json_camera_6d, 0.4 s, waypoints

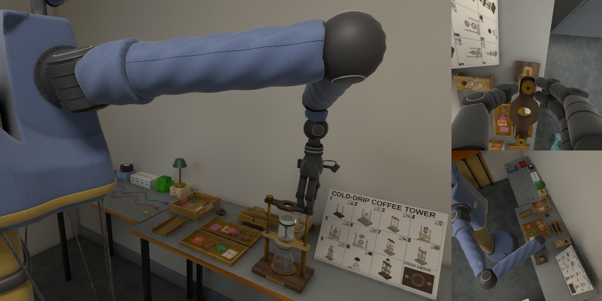R 288 183 1018, -1 97 25, -54 20 -82, 30, tips 0 -27 176, 15 25 178, -15 26 178. Base. Camera 735, 2 -97 -25
{"arm": {"position": [0.288, 0.183, 1.018], "rotation": [0.845, 0.144, -0.516, -0.535, 0.203, -0.820], "gripper": 0.030, "thumb": [0.000, -0.027, 0.176], "index": [0.015, 0.025, 0.178], "middle": [-0.015, 0.026, 0.178]}, "base": [0.000, 0.000, 0.000]}

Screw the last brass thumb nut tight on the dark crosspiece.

{"arm": {"position": [0.287, 0.185, 1.018], "rotation": [0.995, -0.006, 0.100, 0.098, 0.252, -0.963], "gripper": 0.024, "thumb": [0.000, -0.025, 0.177], "index": [0.015, 0.023, 0.178], "middle": [-0.015, 0.024, 0.177]}, "base": [0.000, 0.000, 0.000]}
